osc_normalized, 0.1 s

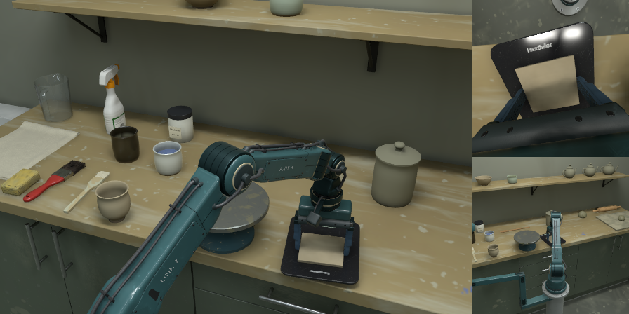R 544 -229 32, 0 0 -100, -16 99 0, 99. Camera -363 -394 784, 80 33 -49, 37 -93 -2

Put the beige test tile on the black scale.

[0.000, 0.000, 0.000, 0.000, 0.000, 0.000, -1.00]
